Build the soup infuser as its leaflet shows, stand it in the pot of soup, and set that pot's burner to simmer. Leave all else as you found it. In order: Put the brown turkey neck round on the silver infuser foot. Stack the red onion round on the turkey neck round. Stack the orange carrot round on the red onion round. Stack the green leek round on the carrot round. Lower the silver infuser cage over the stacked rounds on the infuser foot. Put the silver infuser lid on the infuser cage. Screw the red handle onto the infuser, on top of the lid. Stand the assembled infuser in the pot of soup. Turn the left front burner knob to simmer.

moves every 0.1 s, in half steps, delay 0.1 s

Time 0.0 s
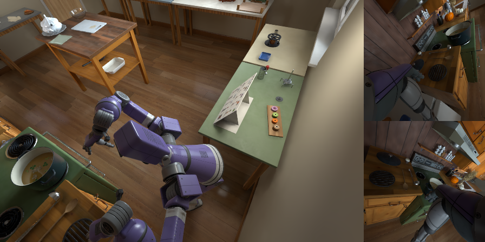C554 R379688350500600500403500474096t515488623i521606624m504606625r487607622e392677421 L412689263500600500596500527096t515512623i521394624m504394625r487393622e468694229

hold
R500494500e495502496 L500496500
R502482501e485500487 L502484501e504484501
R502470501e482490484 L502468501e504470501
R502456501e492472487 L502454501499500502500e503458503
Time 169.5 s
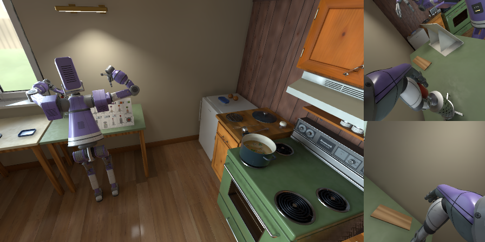C532 R314666696493598516460483590096t515488623i521606624m504606625r487607622e385670656 L173715695500600500403500475027t515474624i524432625m506433625r490460566e163672622

Lt500495500i500504500m500505500
Lt500501500i500504500m500505500
Li500504500m500505500
Li500504500m500505500
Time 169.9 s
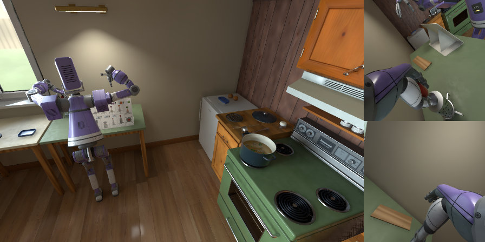C532 R314666696493598516460483590096t515488623i521606624m504606625r487607622e385670656 L173715695500600500403500475020t515473625i524437625m506439625r490460566e163672621

Li500504500m500505500
Li500504500m500505500
Li500504500m500505500
Li500504500m500500499
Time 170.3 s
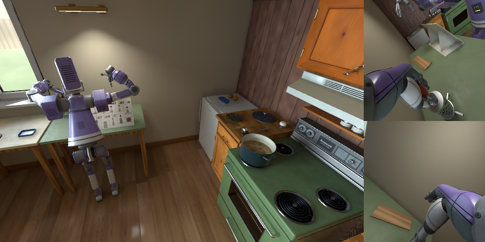C532 R314666696493598516460483590096t515488623i521606624m504606625r487607622e385670656 L173715695500600500403500475017t515475625i524442625m506444626r490460566e163672622

Li500505500
Li500505500
Lt500496500i500501500m500501500
Lt501489498i499503498m500505499r500500499
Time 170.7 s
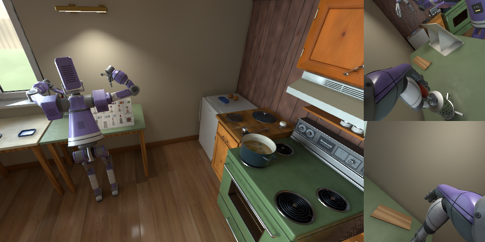C532 R314666696493598516460483590096t515488623i521606624m504606625r487607622e385670656 L173716695500600500403500475015t515475625i524445626m506444625r490460566e163672622

Lt501483496i498506497m500507497r500500497
Lt502481495i498508497m500509496
Lt502484495i498508497r500500497
Lt501487497m499507497r500500497
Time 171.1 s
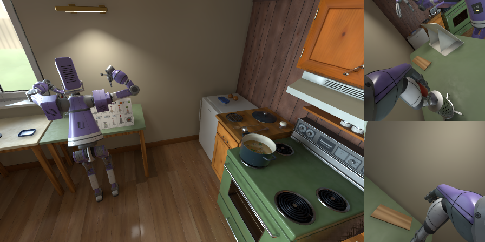C532 R314666696493598516460483590096t515488623i521606624m504606625r487607622e385670656 L173716695500600500403500475009t515470624i524446625m507446625r490460563e163672621

Lt501489497i498506498
Lr500500497
Lm500506497r500500497
Li499506498
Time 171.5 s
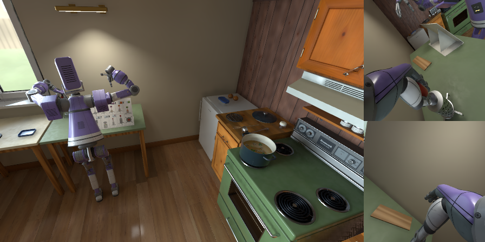C532 R314666696493598516460483590096t515488623i521606624m504606625r487607622e385670656 L173716695500600500403500475010t515470624i523445625m506446625r490460560e163672621

Lr500499498
hold
hold
Lt500489497r500499499
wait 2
Lr499499499
hold
L501496502
L501494502
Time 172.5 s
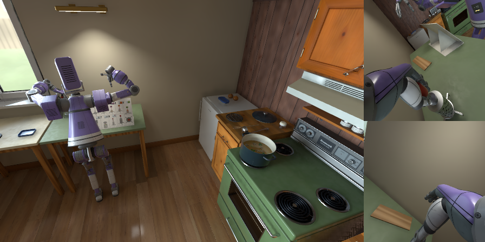C532 R314666696493598516460483590096t515488623i521606624m504606625r487607622e385670656 L173716695500600500403500475010t515471624i524446625m506446625r489457556e163672622

hold
Lt500488497m499507497
Lt500486496m499508496
Lt500484495i498507497m499509495
L502484499500496500500
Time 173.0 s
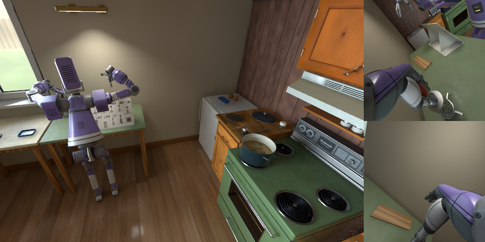C532 R314666696493598516460483590096t515488623i521606624m504606625r487607622e385670656 L173716695500600500403500475009t515470624i524446625m506446625r489457556e163672622

L502468499500492500500
L502454499500488500500
L501444497500480500500e493472484
L501444497500474500500e490468474
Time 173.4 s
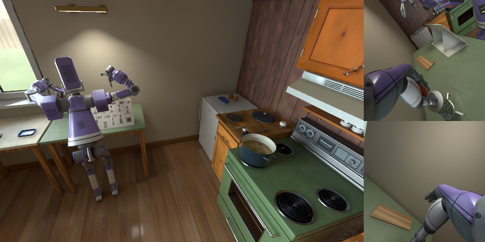C532 R314666697493598516460483590096t515488623i521606624m504606625r487607622e385670656 L173708695500600500406500466009t514470624i523445625m506446625r489457556e162668619

L502446495500472500500e489470470
L505452491500472500500e487478466
L505452487500470500500e486480460
L508450479500468500500e484480455
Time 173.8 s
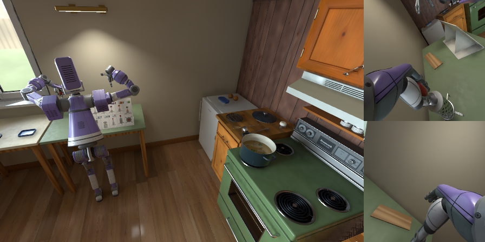C532 R314666697493599516460483590096t515488623i521606624m504606625r487607622e385670656 L174699693500600500416500446009t514470624i523445625m506446625r489457556e159663612

L511448471500466500500e484476446
L512448468500466500500e487476447
L512450468500466500500e489480448
L511450471502466499500e493478451
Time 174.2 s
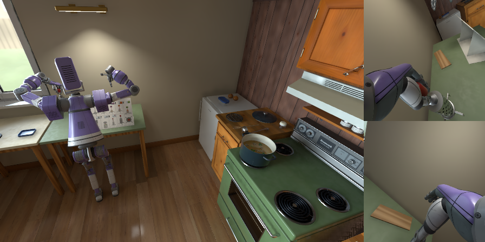C532 R314666696493599516460483590096t515488623i521606624m504606625r487607622e385670656 L176689687500600500432500426009t514469624i523445625m506446625r489457556e155659601

L513448470502464499500t501485496m500510495e495476456
L512450468499464498500e497480455
L512448468499464498500e499480465
L512450468498464501500e502480466
